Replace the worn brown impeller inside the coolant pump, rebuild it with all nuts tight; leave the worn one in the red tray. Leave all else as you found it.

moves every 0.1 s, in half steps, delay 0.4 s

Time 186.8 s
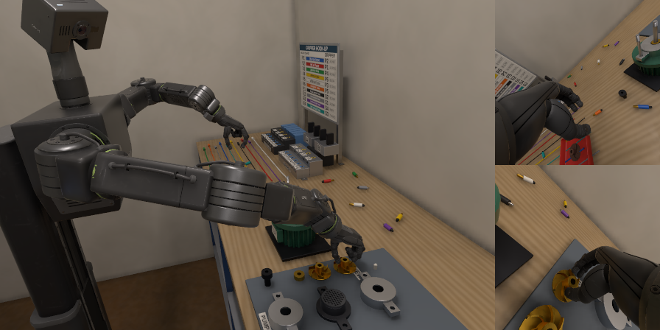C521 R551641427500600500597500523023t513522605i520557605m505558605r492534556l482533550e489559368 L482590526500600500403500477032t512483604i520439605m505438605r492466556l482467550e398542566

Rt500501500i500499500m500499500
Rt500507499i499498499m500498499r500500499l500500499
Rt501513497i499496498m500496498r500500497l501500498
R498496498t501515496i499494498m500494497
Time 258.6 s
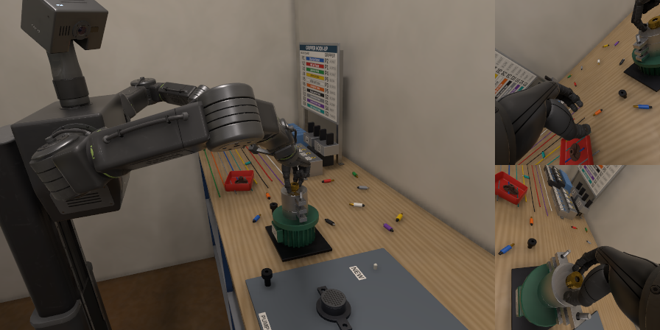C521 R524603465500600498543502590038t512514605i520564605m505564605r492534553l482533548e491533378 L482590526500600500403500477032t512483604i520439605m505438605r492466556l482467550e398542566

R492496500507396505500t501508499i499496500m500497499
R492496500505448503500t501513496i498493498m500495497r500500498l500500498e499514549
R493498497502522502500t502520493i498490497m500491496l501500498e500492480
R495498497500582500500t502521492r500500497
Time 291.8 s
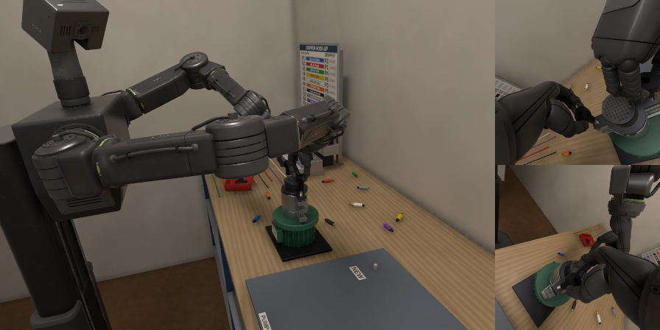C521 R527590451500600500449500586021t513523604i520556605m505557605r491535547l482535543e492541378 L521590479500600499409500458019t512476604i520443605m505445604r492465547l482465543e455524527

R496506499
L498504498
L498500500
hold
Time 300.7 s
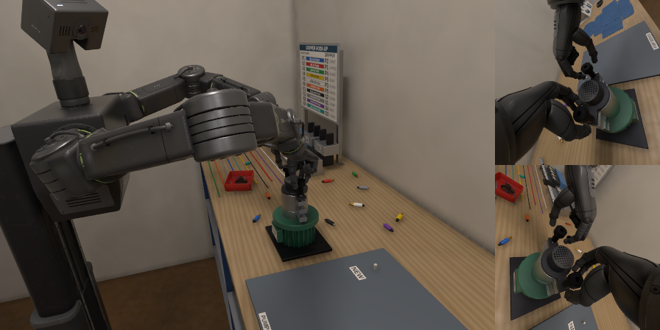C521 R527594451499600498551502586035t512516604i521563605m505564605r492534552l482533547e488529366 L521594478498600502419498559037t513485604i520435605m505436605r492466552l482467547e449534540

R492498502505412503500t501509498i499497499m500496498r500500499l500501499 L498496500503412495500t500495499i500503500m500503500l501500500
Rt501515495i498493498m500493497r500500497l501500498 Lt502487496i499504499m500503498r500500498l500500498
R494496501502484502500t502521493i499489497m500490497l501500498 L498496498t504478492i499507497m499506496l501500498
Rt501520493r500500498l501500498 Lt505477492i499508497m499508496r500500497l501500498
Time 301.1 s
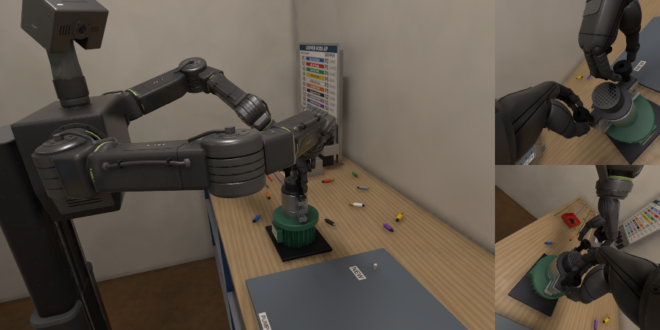C521 R528594451501600498476502597024t513522605i520559606m505558606r492534555l482533550e491544369 L521594478498600499401498485024t512478605i520441605m505442605r492466555l482467550e452528534

Rt502521492i499490497m500490496r500500498l500500498 Lt506476492i499511497m499510497l501500498
Rr500500498l500500498 Lm500510497r500500498l500500498
R496498501500504500500r500500498l500500498 L500496500500502498500r500500498l500500498
R496498501498538500500r500500498 L500496498500538498500t507476491r500500498l500500498
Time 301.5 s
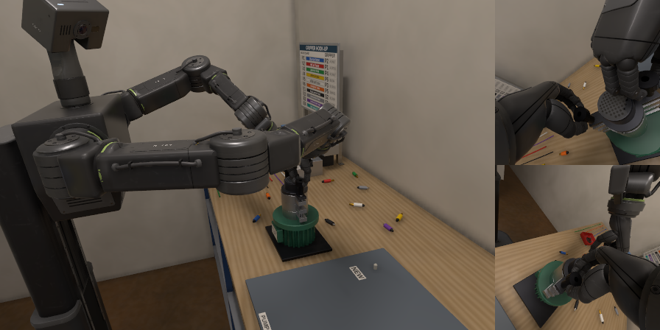C521 R527594451500600500449500586021t513524604i520557605m505556604r492534553l483533548e492547377 L521594478499600500409499458020t510477604i520444605m505445604r492466554l482467549e456526527

R496498501498584500500e487474435 L498498498500582500500r500500498
R496498499498622498500r500501498l500501498 L498498498500622500500
R498498498500640498500 L497498496500640500500r499499498l500499498e455518564
R496496499504638499500 L497498496498640498500
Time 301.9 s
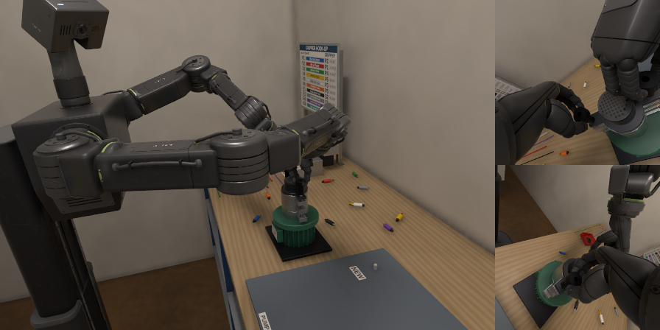C521 R527594451500600500450500587020t513524604i520557605m505556604r492534551l482533546e492547378 L521594478500600500409500458019t510477604i520445605m505446605r492467551l483467546e456526527

R496496499506632499500e480400494 L499496496497634496500
R496498499506628501500t500522492m499491497r499501499l500501499e489426516 L499496496497630496500t504478492i498513496r500499499l500499499
R496498501504634499500 L499496496498634498500
R498498500504642499500 L497498494496642499500
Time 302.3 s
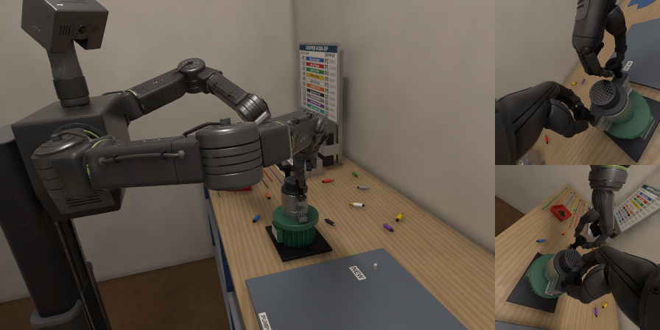C521 R528594451501600497513503599020t514523604i520556604m505556604r492534548l482534544e490541367 L521594479498600501402498521019t512475604i520442605m505445605r492466549l482466544e451528536

R500498500502648498500 L497498494496648501500
R500496500501626496500t502512497i499495499m500494498e508480590 L495496495494628499500t501487496i499507498m500505498
R500496498499580496500t500501500i500499500m500499500 L493496495t500499500i500501500m500501500
R500496498499516496500t500499500i500501500m500501500 L493496495498516498500t500501500i500499500m500499500
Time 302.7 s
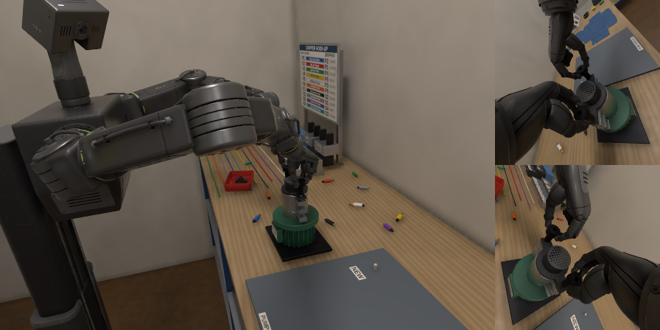C521 R527594451499600499576502565020t512524603i520556605m504556604r491535548l482535543e487527367 L522594479499600502443497582019t513476604i520442605m505445605r492465548l482465543e449537540

R498498498500448498500i500502500m500502500e502506498 L493498497502446500500t500501500i500498500m500498500e476480533
R497498496500398500500t501500499i500503500m500503500 L494498499502398500500t501501500i500497500m500498500
R497498496500372502500t500499499i500504500m500504500 L494498501502370500500t501501500i500497500m500497500
R497498496500364500500t500494500i500506500m500506500r500499502l500499501 L496498499500364498500t501507500i500493500m500492500r500500502l500501502e460414534
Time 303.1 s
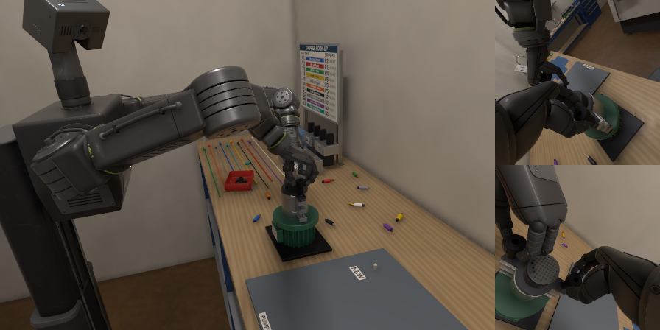C521 R527594452500600500600500508022t512521604i520556605m504556604r491535547l482535543e488524378 L522594478500600499502501600021t513478605i519442605m505445605r492465548l482465543e457548531

R502496498502368500500i500504501m501505501r500499505l500498505 L498496498498368498500i500496500m500492500r500501505l500502504
R504496499504372499500l500499504e511590463 L496498499497374496500t500505500i500498500m500496500l500501503e492422489
R504496499504370499500 L496498499497372496500
R502498498504364501500t500502501i500498500m500498500r500500504l501500504 L498498498499364496500t500496500i500502500m500502500r500500504l501500504
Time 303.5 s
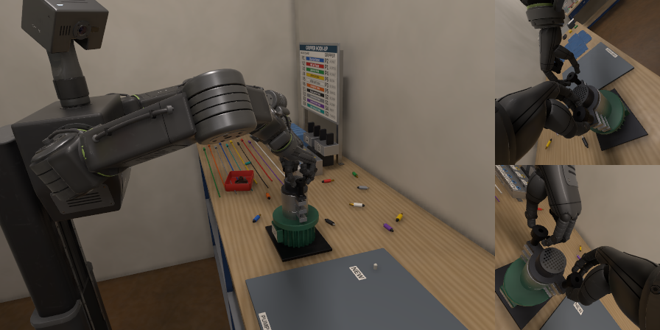C521 R527594451499600499582502557028t512520603i520560605m504560605r491535547l482535543e487524371 L521594478499600502451498587027t513480605i519439605m505441605r492465548l482465543e451543538

R498498498505356503500t500508501i500492500m500492500l501499503 L500496498499358496500t500490500i500508500m500508500
R496498501507360503500t500507501i500493500m500493500 L500494500501360496500t500489500i500512500m500512500
R494498503507396503500t501507499i499496499m500496499r501500500 L500494500503398495500t500494498i500503499m500503499
R492498502505448503500t501513496i499493497m500495497r500500498l500500498 L498496500503450495500t501486496i500505498m500505498r500500498l500500498e523494463
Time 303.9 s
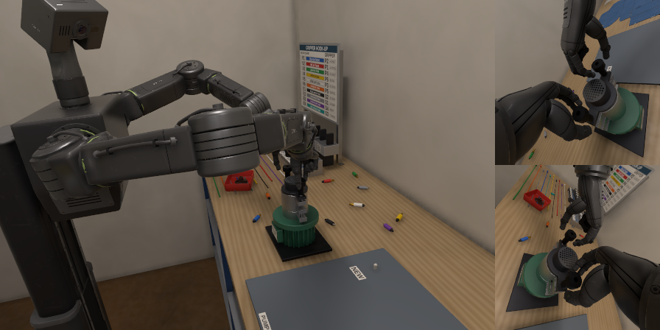C521 R528594451501600497514503599036t512515604i520563606m505564605r491534553l482533548e489539366 L521595478498600500403498523036t513485605i519436605m505436605r492466553l482467547e450529537

R494498499500522502500t502520493i498489497m500492496e497494484 L498496498502522498500t504477492i499508497m500507496e509496484
R496498499500582500500t502520493i499489497m500492497r500500497l501500498 L498496498502582498500t504476492i499509498m500508497r500500497
R496496501500622498500t502521492i499488497m500491497l501501498e483450422 L498496498500622498500t504476491i499510497m500508497l500500498
R496496501502638500500r500500498 L496496501500638498500t504477492r500500498
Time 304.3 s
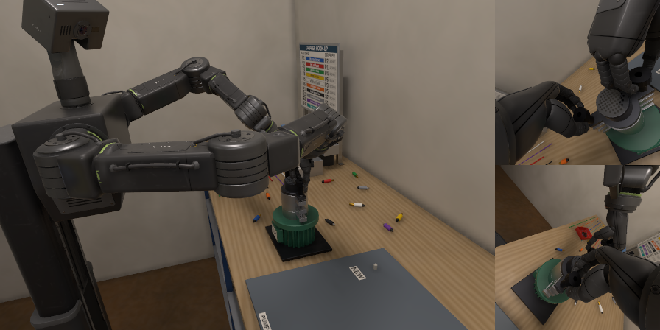C521 R528594451500600500455500589023t513522605i520559605m505557605r492534555l482533550e492547375 L521594478499600499407499464023t511479605i520443605m505443605r492466556l483467550e455527529

R496496501504638499500t503521493r500500498l500500498e479398467 L498496498498638498500i499511497r500500498l501500498
R496496499506630499500r500500498l500500498 L500496498497630496500r500500498l501499498
R494498499504628499500e493438516 L500496498497630496500t504479493i498512497r500500498e502586520
R496498499504634501500t504522492r500500498l500500498 L500496498497634496500r500500498l500500498
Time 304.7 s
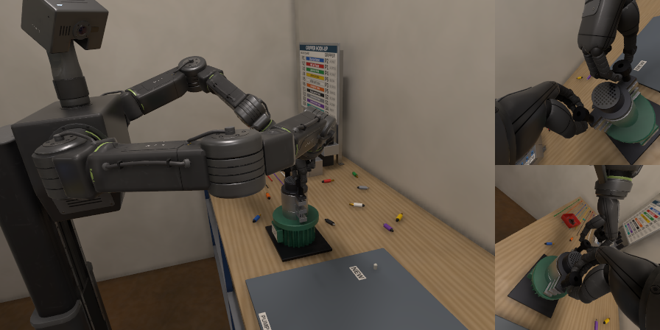C521 R528594451501600498506502600020t512524604i521556605m505556604r492534552l483533547e490541366 L521595478498600501401498515019t511476604i520443605m505444604r492466552l482467547e450528536

R498498500504642499500 L498496498498642498500
R498496500502646498500e512480589 L497496496496646499500r500499498l500500498
R498496500501620496500t503511497i499494499m500495499 L495496495494622499500t501489497i499506499m500504499r500500499l500499500
R498496500499574496500t499500500i500499500m500501500r500500501l500500501 Lt499500500i500501500m500501500r500500501l500500501
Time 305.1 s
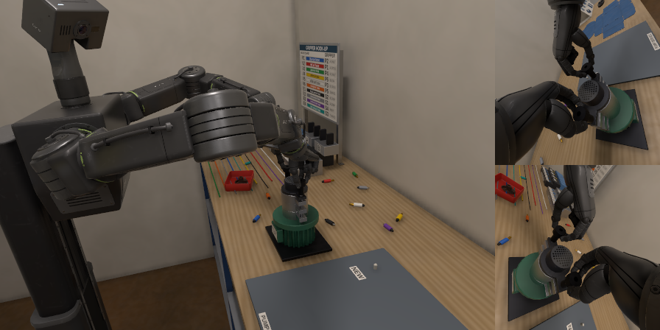C521 R527595451500600498565502576020t510524604i521556605m505556604r492534550l482533545e488529365 L521595478499600502430498572019t511476604i520443605m505444604r492466550l483466545e449534540

R498496500500508498500t499500500i500501500e500496512 L495496497498508498500t500501500i500499500m500499500
R498498498498442500500t500500499i500503500m500502500e495502464 L495498497502440500500t500501500i500498500m500498500e473480538
R496498499498394500500t501500500i500503500m500503500 L496498499504392499500t500501500i500498500m500497500
R495498497500366500500t501499500i500503500m500503500 L494498499502366500500t500501500i500497500m500497500
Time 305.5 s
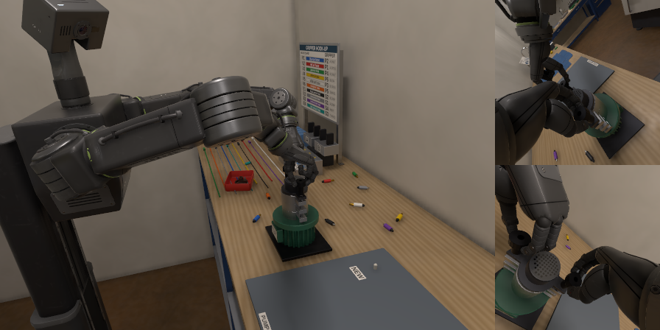C521 R527594451499600500599500513021t510523604i521556605m505555604r492534549l482533544e489527375 L522594478500600500497500600020t512476605i519442605m505444605r492466548l482466544e455547533

R497498496502360500500t501493500i500505500m500507500r500500502l500500501 L496496499500360498500t501508499i500494500m500493500r500500502l500500501e461412532
R502498498504364499500t502494500i499504500r500500503 L496496499496364499500t501507499r500500503l500501502
R504496499504368499500i499503500m500504501r500500503l500501503e509582476 L496498499495370497500t501505500i500498500m500497501r500500503l501502502e494436491
R504498499504366499500m500500501r500500503l500500503 L496498499497368496500m500499500r500500503l501501502
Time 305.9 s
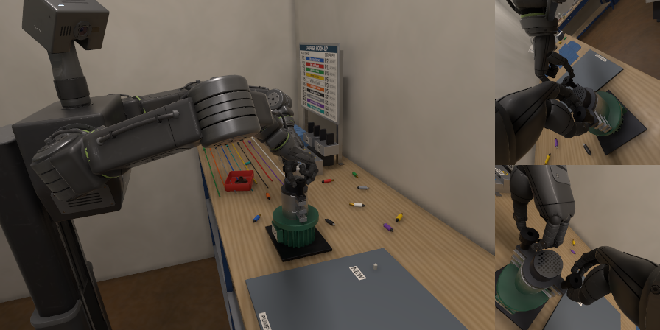C521 R527594452499600499591501542026t510520604i521559605m505559604r492534550l482533545e488526373 L522594478500600502467498594026t512479605i519440605m505442605r492466550l482466545e453546536

R500498500504358501500t501505500i499496500m500497500r500500503l500499504 L498498500499362496500t500495500i500504500m500503500r500500503l500500504
R498498500505354503500t501511500i500490500m500491500 L502496500501356496500t500489500i500509500m500509500
R494498501505366505500t501507500i500494500m500493500e521548594 L500496500501368496500t500495500i500505500m500505500e550476423
R494498501505410503500t501505499i500498499m500497499l501500500 L500496500504410497500t501492499i500504499m500503499l500499500
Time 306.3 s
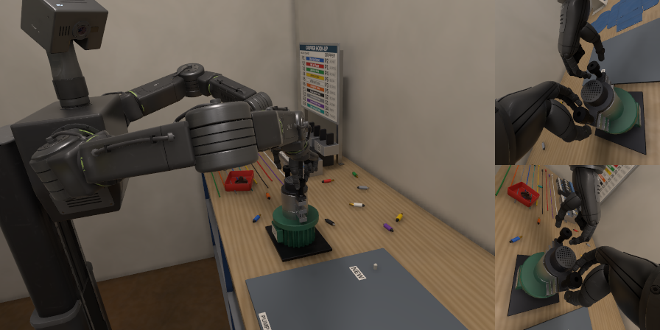C521 R527594451500600497528503596037t512515604i520563605m505565605r492534553l482534547e489537364 L521595478498600500407498536037t513486604i519436605m505436605r492466553l483468547e449531539

R494496501504470501500t501511497i499495498m500496498r500500498l501501498 L498496500504470497500t502485496i499507498m500506498r500500498l500500498
R494496499502542500500t502520493i498491497m500493497 L498496500504540499500t503476492i499510497m500510496l501500498
R496498499500596500500t501515495i499494498m500496498r500500497l500500498e486468431 L496496499502596500500t503477492r500500497l501500498e467512551
R496498501500626500500t502514496i499492498m500494498l500500498 L498496500500626500500t503477492i499511497m500508497l501500498
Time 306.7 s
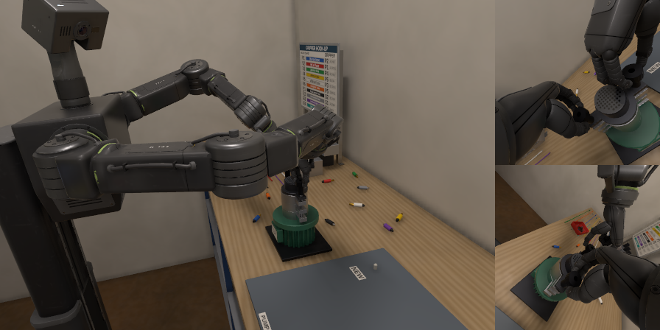C521 R528594451500600499456501590024t513522604i520558605m505558605r492534555l482532550e492547376 L521595478499600499406499466024t512479605i520442605m505442605r492466555l482467550e455528529

R496496501502636500500t502516495i499490498m499492498r500500498 L496496499500636498500r500500498l500500498
R496496501504632499500t502519494i499489498m499491498r500500498l500500498 L498496500497634496500i499512497r500500498l500500498
R494496501504626499500t502520493r499500498e484400511 L500496498497628496500m499510497r499500498l500500498
R494496501504626501500t502521493r499500498l500501498e487406537 L500496498497628496500
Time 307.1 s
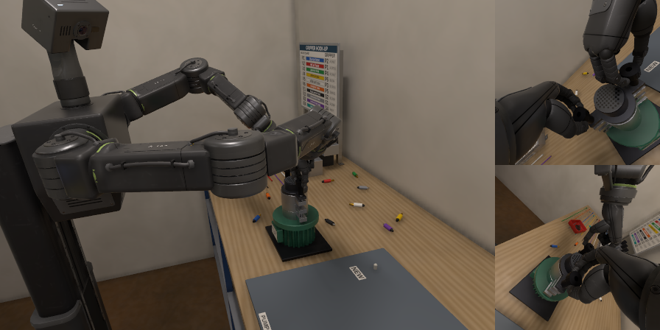C521 R528595451501600498482502598021t512524603i520558604m505557604r492534553l482533548e491546371 L521595478499600500400499491020t512477604i519444605m505445604r492466553l483467548e453528532

R496496501504630499500r500500498 L500496498498632498500r500500498l500499498
R498498500504638497500 L498496498498638498500
R500498500502642498500t505521493i498490497r500501498l500501498e506474593 L497498496496642499500e560556431
R500496500501618496500 L495498497496618499500r500499499l500499499
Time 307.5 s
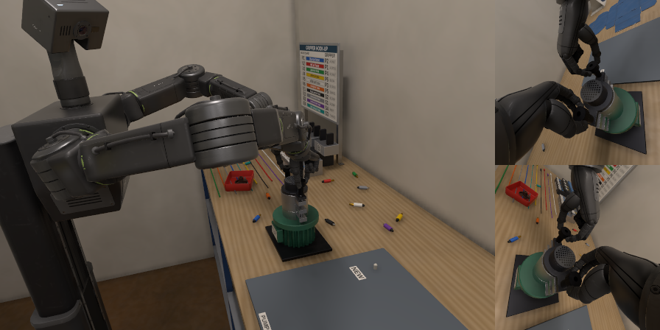C521 R527595451499600498560502580020t511524604i521556605m505556605r492534550l482533545e487528366 L521595478499600501426498568019t512476604i520443605m505445604r492466550l482467545e449536541

R500496500499574496500 L495496497496574499500
L495496497
Rt505522492r500501500
Lr499499499l500499499
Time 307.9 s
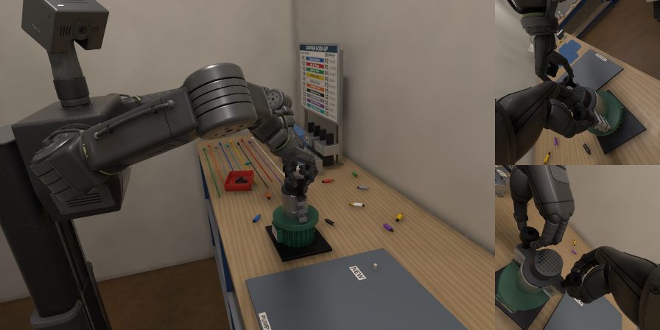C521 R527595451499600501599501517020t511524604i520556605m505555605r492534548l482535543e488521378 L521595478500600501493499600019t513476604i520443605m504445605r492466548l482466544e456546533

hold
Rt504516495i499494498m500495498 Lt501484495i499509497m500506497r500499500
R498498500500498500500t501505499i500498500m500499500 L496496499502498500500t500495499i500502499m500502499r501500501l500501501
R498498500500486500500t500499500i500501500m500501500 L496496499502484500500t500501500i500499500m500499500r501501501
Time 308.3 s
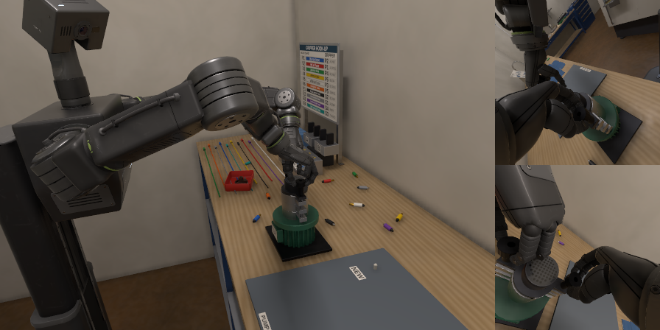C521 R527594451500600500600500503020t511523604i520556605m504555605r492535547l482535543e488521382 L521594478500600499507501600019t512477604i520444605m504445605r492465548l482465543e458547530

R498498500500446502500t500499500i500501500m500501500 L496498501502444500500i500498500m500498500
R498498498498404502500t500499500i500502500m500502500e497516433 L496498501502402500500t501501499i500498500m500498500e459466559
R496500499498376502500t500499500i500503500m500503500 L496498501502374500500t501502500i500497500m500498500
R495498497500364500500t500494500i500507500m500507500r500499501l500500501 L496498499500366498500t501507500i500494500m500494500r500500501l501500501e457416539
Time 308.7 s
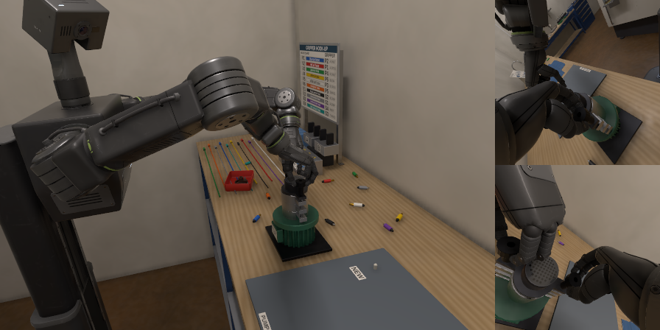C521 R527594451501600500600499505022t511521604i520557605m504556605r492535547l482535543e488521381 L521594478500600500505500600022t512479605i520443605m504445605r492465548l482466543e457547530

R500498498504368499500t501494500i500505500m501507500l500499503 L495496497497370496500i500493500m500493500r499501503l501501503
R502496500506374499500m501504500r500499505e509580453 L495496497495376497500t500504500i500496500m501495500
R504496499506376499500l501498504e517618472 L495498497497378496500i500499500r499500505e501432475
R502498498504370499500l500500503 L498498498498370498500i500501500l500501502
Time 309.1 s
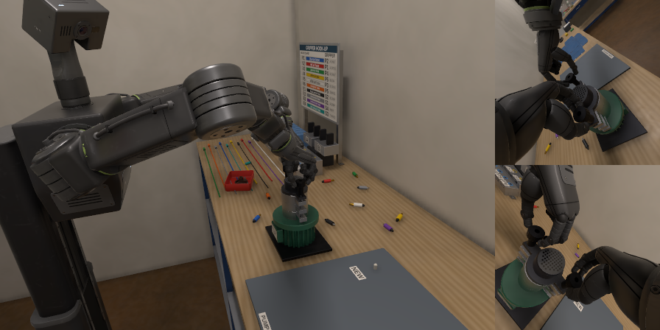C521 R527595451499600498580502560029t511519604i520561605m504560605r492535548l482535543e487523370 L521595478499600503447497585029t512481604i520439605m504441605r492466548l482466544e450539539

R499498496502360502500t501507500i500495500m500495500r500500504l501499504 L500498500499362496500t500493500i500505500m500505500r500500504l500500504
R498498498503354504500t500512500i500489500m500489500 L502496502501356496500t500488500i500511500m500511500l500500503
R494498503505378505500t500504500i500496500m500496500e518544590 L500494502503380495500i500512500m500511500e545488428
R493498504t500505499i499498499m500499499r499500500 Lt501495499i500503499m500502499r500500499
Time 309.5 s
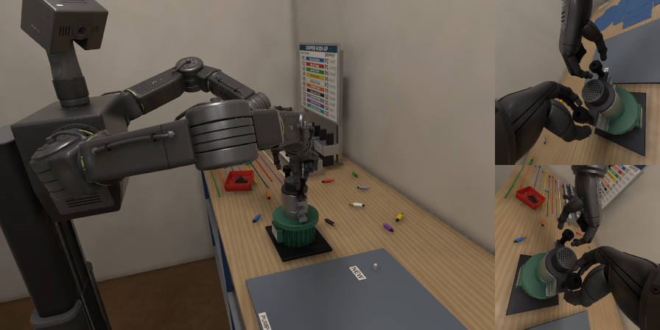C521 R527594451501600498522502598037t512514604i520563605m505564605r492534552l482533547e489538365 L521595478498600500405498530037t512485604i520435605m505436605r491466554l482467547e449526537

R494498501504492501500t501511496i498495498m500497498r500500498l500500498 L498496498502492498500t502487496i499503498m500502498r500500498l500500498
R496498499500560500500t502521493i498491498m500492497 L497498496502560500500t504477492i498506498m500506497r500500497e480506534
R496498499500608498500r500500497 L497498496500606500500t505477492i499507498l501500498
R496496501500632500500t503520493i499489497m499491497l501500498e480434429 L498496498500632500500t505477492i499510497m500509497r500500498l501499498
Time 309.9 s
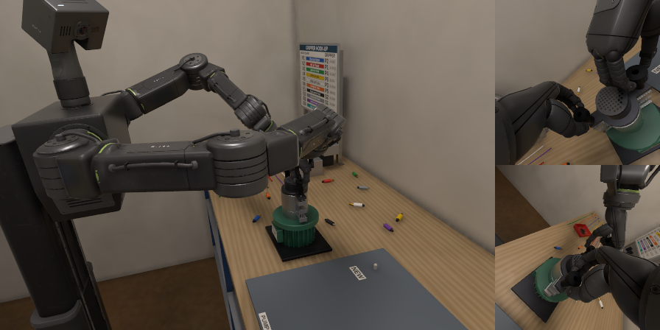C521 R528594451500600499458501591024t512522604i521559605m505558605r492534555l483533550e492547374 L521595478499600499406499467022t511479605i520444606m505445605r492467556l482467550e454524529

R496498501502636500500t504521493i499488497m499490497r500500498 L498498498500636498500i499511497r500500498
R496496501504630499500r500500498l501500498 L500496498497632496500i499512497r500500498l500500498
R494498499504624499500t503522492r500500498l500500498e489432504 L499496496497628496500r500500498l500500498
R494498499504628499500e498464523 L500496498497630496500r500500498
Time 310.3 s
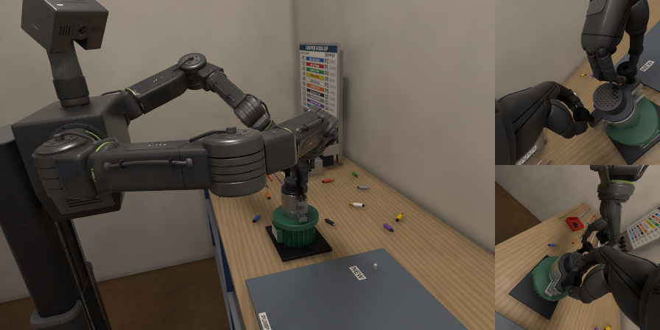C521 R528595451501600498488502599021t511524604i519557605m506557604r492534553l482533548e491545370 L521595478498600500400498497020t511476604i520443605m505445604r492467553l482467548e453524531

R496498501504636499500r500500498l500500498 L497496496498636498500
R498498500504644497500e511480575 L497496496496644499500r500499498l500499498
R498496500501640496500t504516495i499492498m500493498 L495496495496640499500t502483495i499509498m499507498l500500499
R498496500499600496500t501506499i500497500m500498500r500500501l500500501 L493496495494600499500t501494498i499503499m500503499r500500501
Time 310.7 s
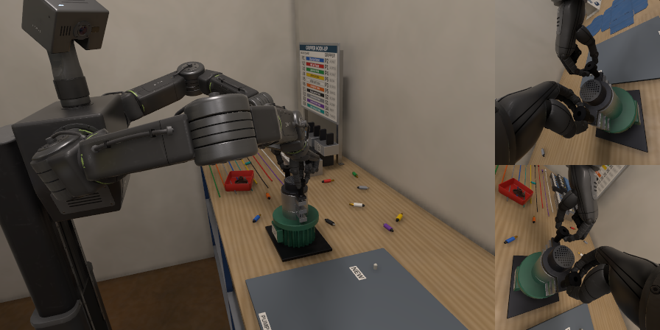C521 R527595451499600498558502582020t511524604i520556605m505555604r492534550l483533545e488531365 L521595478499600502424498565019t511476604i520443605m506445604r492467550l482466545e448531539

R498496500500546498500t500499500i500501500m500501500e504494540 L493496497496544499500t500501500i500499500m500499500l500500501
R498498500500472498500i500502500m500502500 L494498499500472500500t500501500m501498500l500500501
R498498498498416500500t501500500i500503500m500502500e493508446 L494498499502414500500t500501500i500498500m500498500e465470552
R495498497498380500500t501499500i500503500m500503500 L496498499502378500500t500501500i500497500m500498500
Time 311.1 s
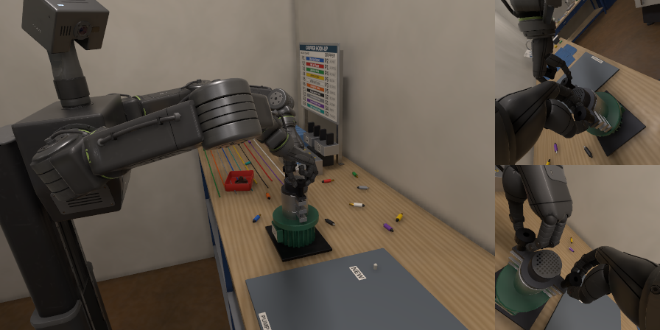C521 R527595451499600500599500513021t510523604i520556605m505555605r492534549l482533544e489527377 L522595478500600500497500600020t512477604i520443605m505445604r492466549l482466544e456547532

R497498496500366500500t501495500i500506500m500506500r500500501l500500501 L496498499500364500500t501506500i500494500m500494500r500500501l500500501
R500498498502366500500t502494500m500507500r500500502l500500502 L496498499498366498500t501507500m500493500r500500502l500500502
R504496499504372499500l500500503 L496496499497372496500t501505500m500495500r500500503l500500503
R504496499504372499500m500501500r500500502l500500503e511588486 L496496499497374496500t500502500r500500503e502436479
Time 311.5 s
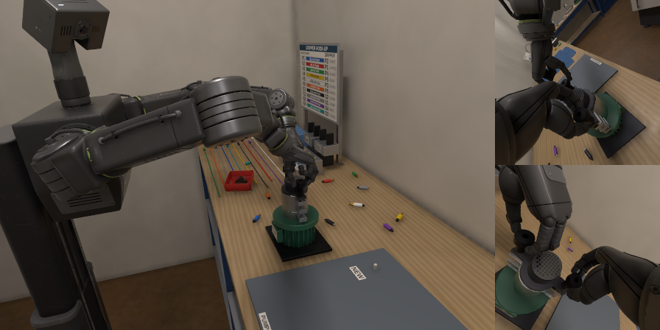C521 R527595452499600500594501533025t510521604i520559605m505558605r492534550l482533545e489526375 L521595478500600501476499597025t512479604i520441605m506442605r492466550l482466545e454546535

R502498500504366501500r500500502 L498496498500368498500r500500503
R500498498504358501500t501507500i500494500m501495500r500500503l500500502 L500498500500360498500t500493500i500506500m500505500l501501503
R498500500505354503500t501511500i500489500m501490500 L502496500501356496500t500488500i500511500m500511500e549482427
R494498501505378503500i500489500m500489500e518538590 L500494500503380493500i500511500m500511500r500500501
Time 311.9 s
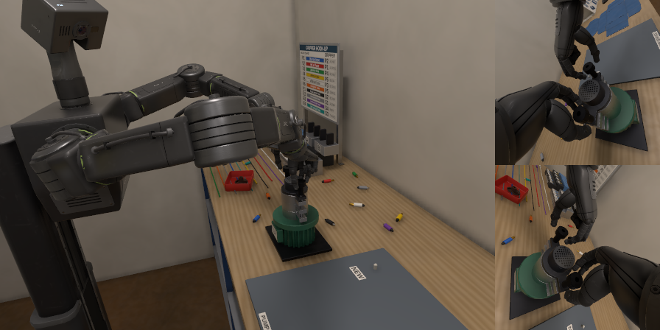C521 R527595451500600498548502588037t512515604i520564605m505565605r492533552l482533548e488531365 L521595478499600501416498555037t513485604i520436605m506436605r492466553l482466547e448533540

Rt500503499i499499499m500500499 L498494500t500495499i499502500m500502500l500501500
R494498499502492502500t501510497i498496498m500499498r500501498l501501498 L498496500504492497500t503487496i498504498m499502498r500499498l500500498
R494498499500560500500t502519493i498493497m500495497r500500497e491480455 L496496499502560500500t504477492i498508497m499505497r500500497
R496498499500608500500t501513496i499496499m500496499 L498496498500608500500t505477492i499509497m500507497l501500498
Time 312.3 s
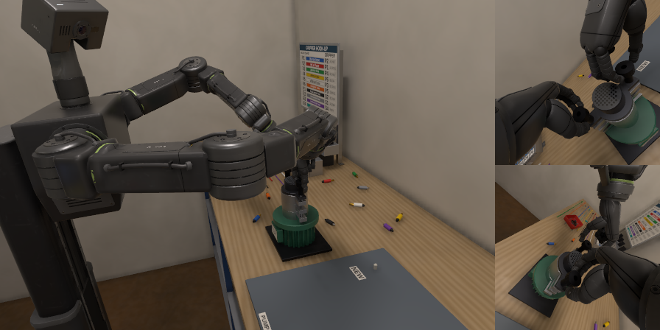C521 R528595451501600498472502596024t513522604i521559606m506558605r492533555l482533550e491546370 L521595478498600499402498481023t512478605i521443606m506443605r492466555l482467550e452527533

R496496501500632500500i499495499r500500498l500500498 L498496500500632500500t504477492i499512497m500509497r500500498l501500498e457518563
R496496501504636499500t503515495i499492498m499494498r500500498 L498496498500636498500r500500498
R496496501506630499500t503518494i499491498m499493498r500500498l500500498e480402483 L498496498497630496500r500500498l500500498
R494496501506626499500r500500498l500500498 L500496498497626496500r500500498l500500498
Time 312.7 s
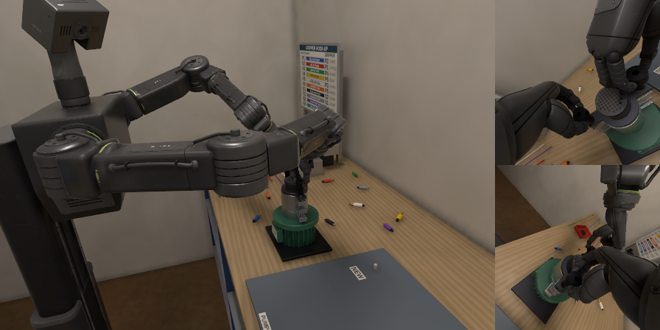C521 R528595451500600499470501595021t512524603i520558605m505557604r492534553l482533548e492547374 L521595478499600500402499478020t511477604i519443605m505445604r492466553l482467548e455526529

R494496501504628499500t502521493i499489498m500492498r500500498e490412545 L500496498497628496500
R496496503502632500500i499489497r500501498l500501498 L500496498498634498500t505478492r500500498l500500498
R498496502502638498500t503521493m500491497e504462583 L497496496496640499500
R500496500502638498500t504517495i499491498m500492498 L495496497496640499500t503482494i499510497m500507497
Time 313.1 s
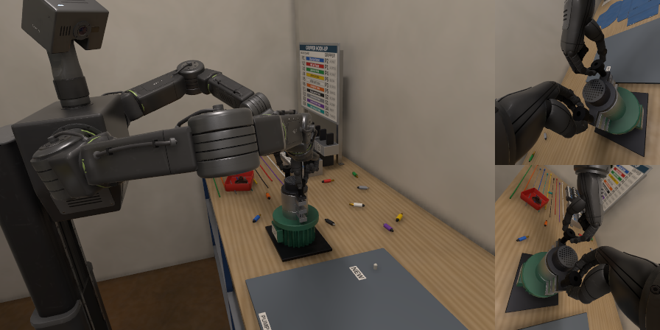C521 R528595451500600498543501590021t513524604i520557605m505556604r492534550l482533546e488535364 L521595478498600501414498551019t511476604i520443605m505444604r492466551l483467546e449530539

R500496500501602496500t502507498i499497499m500497499l500499500 L495496495494604499500t500493498i500504499m500503499l500500501
R498496500499552496500t500501500i500501500m500501500r500499501l500499501 L493496497496552499500t499500500i500499500m500499500r500500501
R498498500498480498500t500500499i500503500m500502500e500502492 L493498497500478500500t499501500m500499500
R496498499498420500500t501500499i500503500m500503500 L496498499502418500500t500501500i500498500m500498500
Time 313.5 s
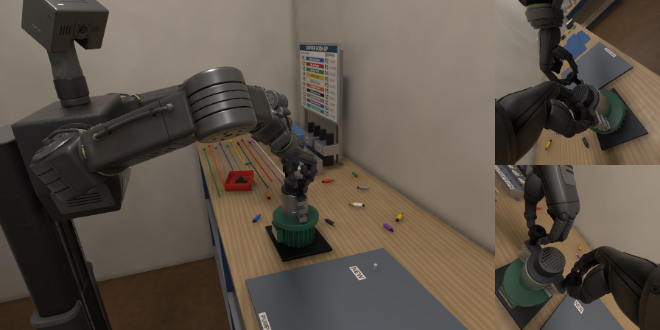C521 R527595451499600500596501529020t511523604i520556605m505556604r492534548l482534544e488522375 L522595478500600502481498598020t513476604i520443606m505445604r492467549l482467544e454545535

R496498499498382500500t501500499i500504500m500503500e494514428 L496498501502380500500t500501500i500498500m500498500e451452561
R497500496500366500500t501496500i500505500m500506500r500500501l500500501 L496498499500366498500t501505500i500495500m500495500r500500501
R499498496502366500500t501494501m500506501r500500503l501499502 L496496499498366498500t501507500i500495500m500492500r500500502l500500502
R502496500504370499500i500503500l501499502e509580451 L495496497498372498500m500494501l500500503
